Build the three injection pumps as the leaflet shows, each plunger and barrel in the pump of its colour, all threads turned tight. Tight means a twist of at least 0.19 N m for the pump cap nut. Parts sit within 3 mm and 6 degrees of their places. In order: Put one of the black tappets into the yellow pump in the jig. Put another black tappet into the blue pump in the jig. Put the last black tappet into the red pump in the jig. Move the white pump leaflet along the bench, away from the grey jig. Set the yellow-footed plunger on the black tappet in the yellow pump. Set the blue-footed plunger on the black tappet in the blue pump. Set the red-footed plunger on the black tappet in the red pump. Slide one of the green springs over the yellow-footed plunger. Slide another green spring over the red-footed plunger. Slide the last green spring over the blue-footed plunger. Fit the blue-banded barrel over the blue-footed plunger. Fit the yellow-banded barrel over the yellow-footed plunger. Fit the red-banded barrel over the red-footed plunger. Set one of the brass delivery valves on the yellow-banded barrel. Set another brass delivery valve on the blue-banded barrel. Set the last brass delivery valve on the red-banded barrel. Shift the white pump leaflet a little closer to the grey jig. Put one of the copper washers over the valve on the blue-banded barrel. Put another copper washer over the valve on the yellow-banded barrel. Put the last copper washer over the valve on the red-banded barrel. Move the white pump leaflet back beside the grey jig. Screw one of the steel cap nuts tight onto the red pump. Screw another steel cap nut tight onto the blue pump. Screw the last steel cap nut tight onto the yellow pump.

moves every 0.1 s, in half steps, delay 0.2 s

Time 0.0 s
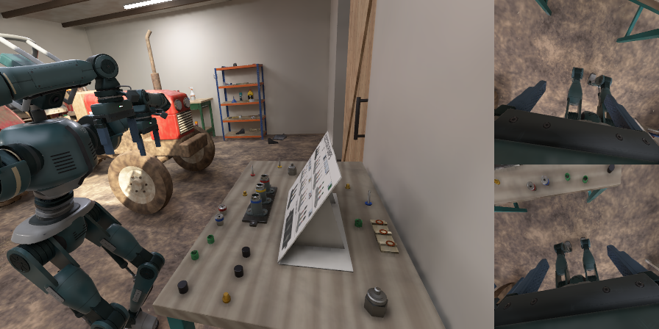C520 R406544421499600500483500402110e359501365 L394567495500600500483501401110e388526569

hold
B502501500
B507505499
B515510498
B522516496
B529521495
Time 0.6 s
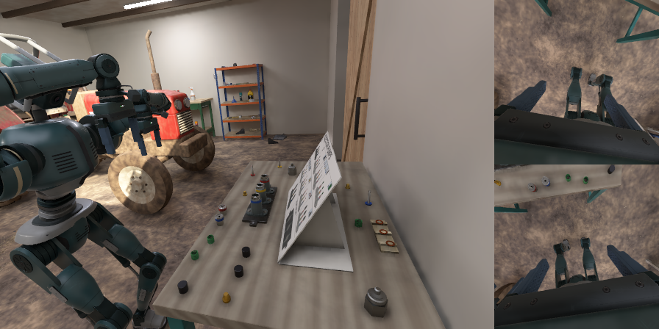C520 R408544422500600500482500402110e362501366 L397567496500600501483501402110e392526570

B535525494
B540528494
B544531493
B548533493
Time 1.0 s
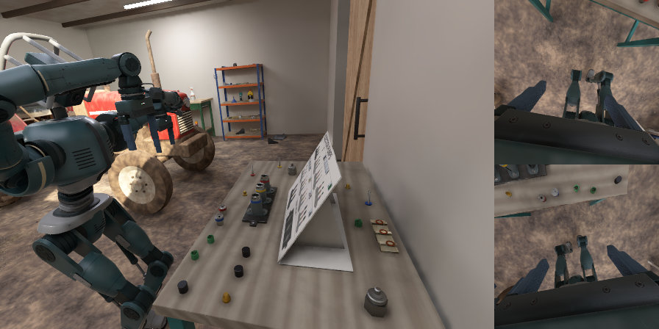C520 R424544428500600500481500402110e376501373 L414567502500600501481501402110e410526576

B551535492
B553536492
B553537491
B552536492
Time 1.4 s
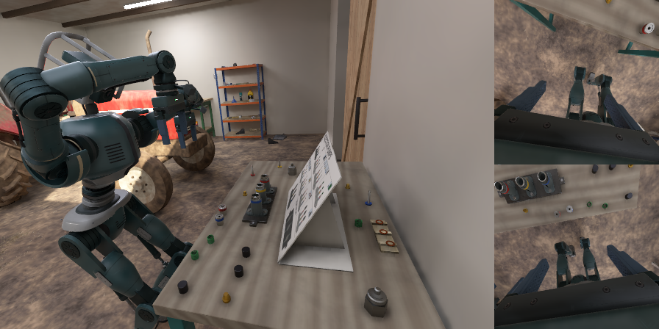C520 R450544437499600500478500402110e398501382 L443567512500600500479501402110e436526585

B550535492
B548534492
B544531493
B539527494
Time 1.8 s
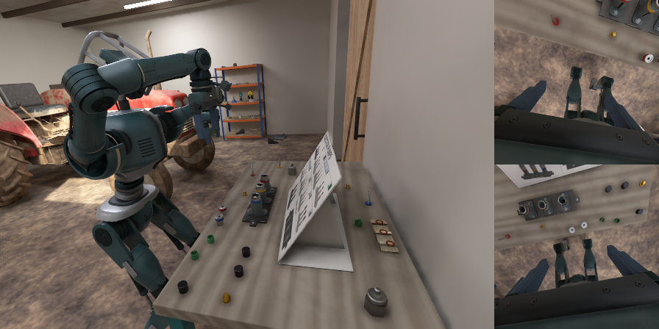C520 R474544445499600500476500403110e420501391 L468567520500600500476500403110e463526593

B533523495
B528520495
B522515496
B514510498
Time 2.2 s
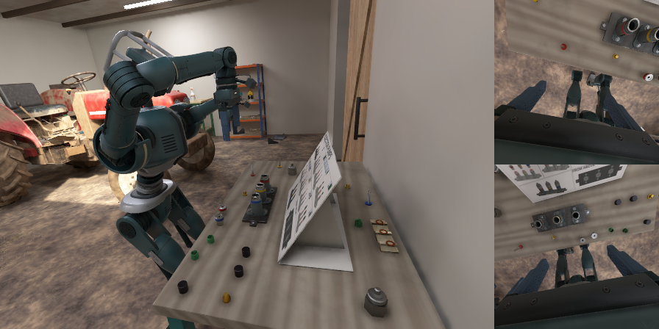C520 R489544449499600500474500403110e436501397 L484567524500600500475500403110e482526598

B506505499
hold
hold
hold
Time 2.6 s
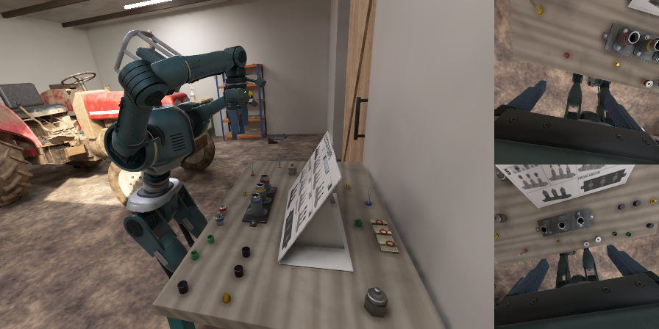C520 R491544450499600500474500403110e440501398 L487567525500600500474500403110e487526599

hold
hold
R491504482500502500460
R479508460500504500460
R466512435500508500460
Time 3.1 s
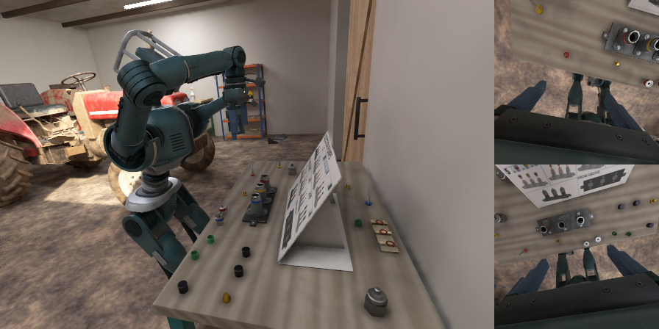C520 R491544450499600500474500403110e439501397 L487567525500600500474500403110e487526599

R458518416500510500460e440526440
R453524405500510500460e428532435
R451526404500510500464e427540437
R451530404500512500500e426548443
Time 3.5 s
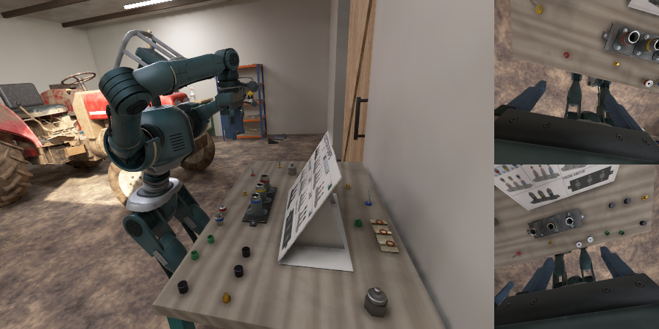C520 R482548432500600500467500405074e427507385 L487567525500600500474500403110e487526599

R451532404500512500500e426552450
R451534406498512501500
R452538407498512501500
R454544409501510502500
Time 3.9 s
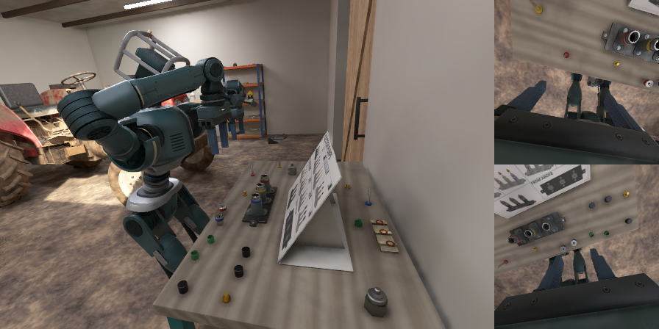C520 R472555412500600500459500409047e411518373 L487567525500600500474500403110e487526599

R454548409500510500500
R455552411498512501500
R456556415498512501500
R459562420500510500500
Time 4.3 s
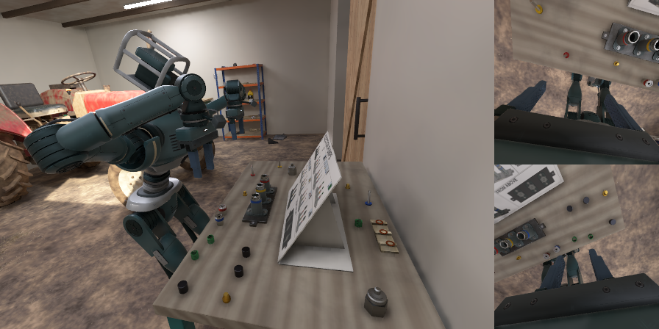C520 R463564395500600500453501412047e396533367 L487567525500600500474500403110e487526599

R462568423500510500500
R463576427498512501500
R467582432498512501500
R472590443498510501500
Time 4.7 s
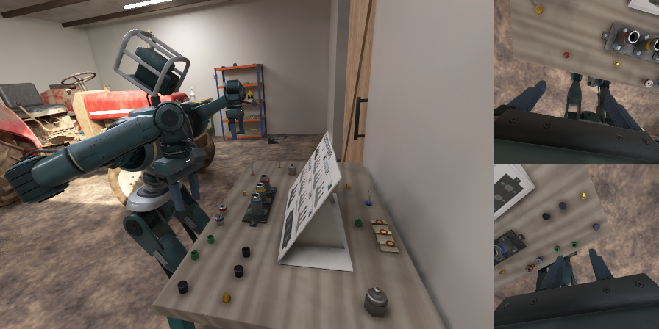C520 R453580376500600500445500417047e383546367 L487567525500600500474500403110e487526599

R477596453498510501500e464538512
R484600465500512500500
R490598478499512498500
R495580489
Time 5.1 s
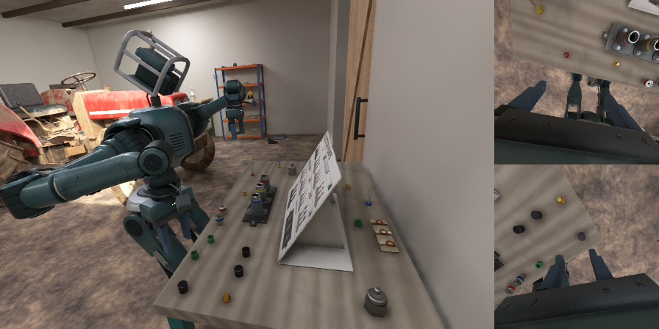C520 R449598366500600500439500421047e375554369 L487567525500600500474500403110e487527599

R497558497500504500500
R500528500500502500500
R500508500
hold
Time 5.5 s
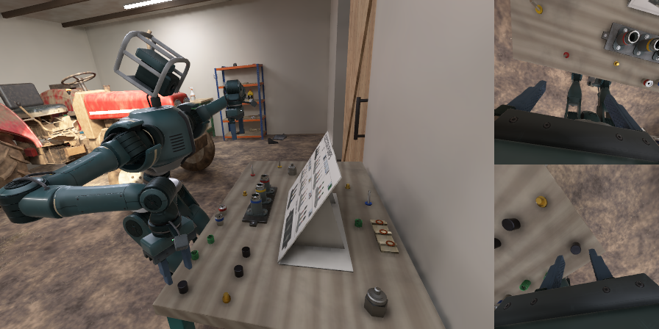C520 R447613364500600500435500424047e373555370 L487567525500600500474500403110e487527599

hold
R502510501
R502522501
R502528501
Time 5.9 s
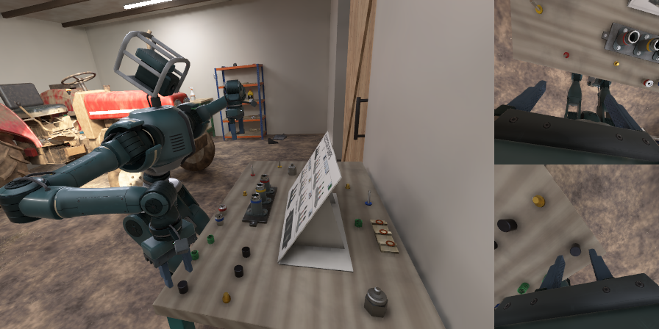C520 R448613364500600500435500424047e373555370 L487567525500600500474501403110e487527599

R501526502
R501522502e506492498
R502518501e505488496
R500512500
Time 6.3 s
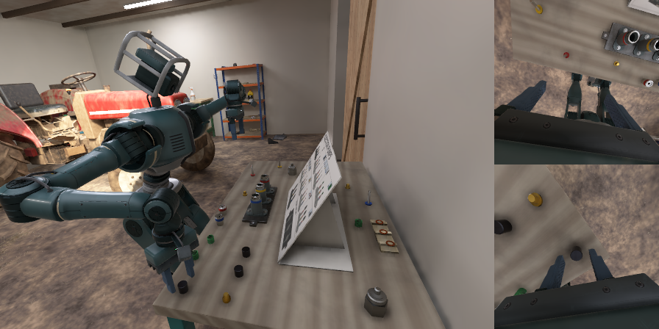C520 R448619364500600500435500424047e374554370 L487567525500600500474501403110e487526599

hold
hold
R500500500500500500472
hold
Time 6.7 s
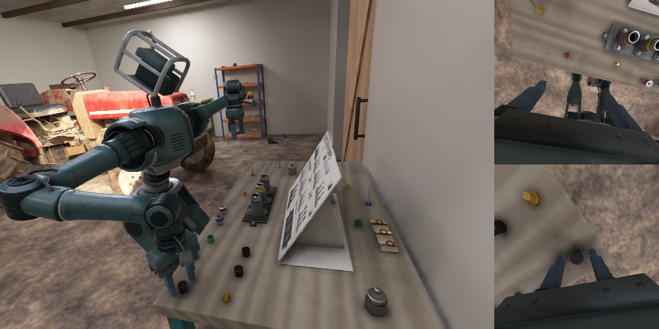C520 R448621364500600500435500424047e375553369 L487567525500600500474501403110e487526599

hold
hold
hold
hold
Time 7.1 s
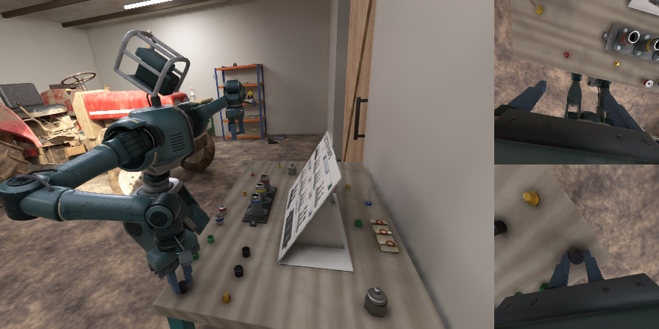C520 R448621364500600500435500424023e375553369 L487567525500600500474501403110e487526599

R500496500
R501480502
R504458505
R515436523
R527424546
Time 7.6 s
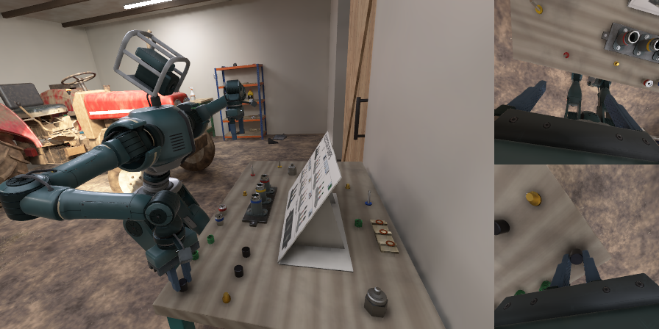C520 R448617365500600500435500424023e374553370 L487567525500600500474501403110e487526599

R539428566
R547442580
R551454588
R554462591
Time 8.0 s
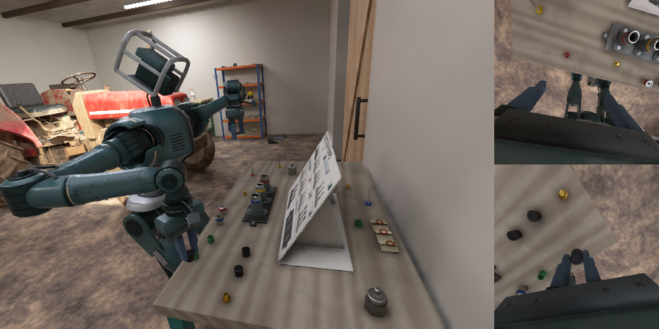C520 R457601380500600499435500424023e382549367 L487567525500600501474501403110e487526599

R555470593e581454494
R555474595e585450499
R556476592e591450508
R557480594
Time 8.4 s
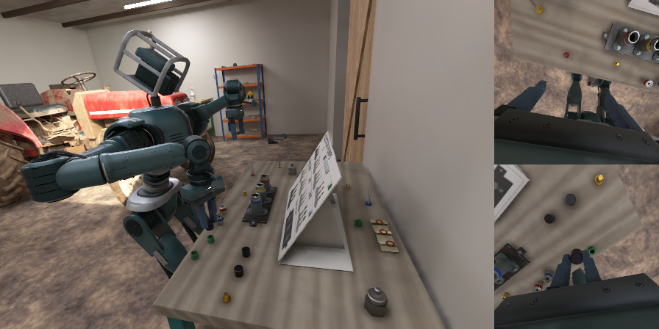C520 R469594400500600499435499424023e400539366 L487567525500600501474501403110e487526599

R557484594
R555488595
R555488595e598464541
R557490594e597466550
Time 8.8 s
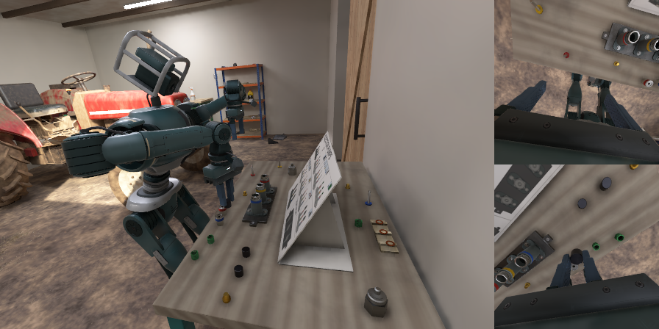C520 R479591418500600499435499424023e421530372 L487567525500600501474501403110e487526599

R557492594e592474556
R556496597e589484561
R558498596e585486568
R557502594e578490572
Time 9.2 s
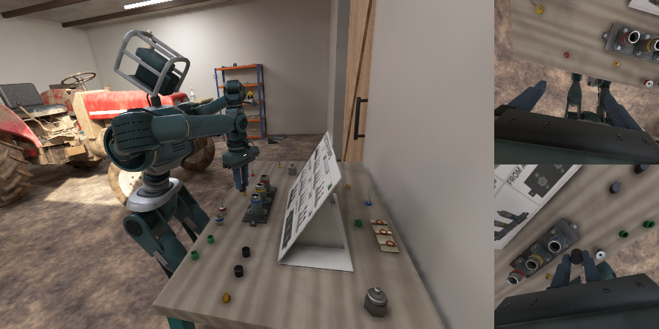C520 R493590441500600499435499424023e442525384 L487567525500600501474501403110e487526599

R555508593e573498575
R550514584e563506572
R534526557
R518532526
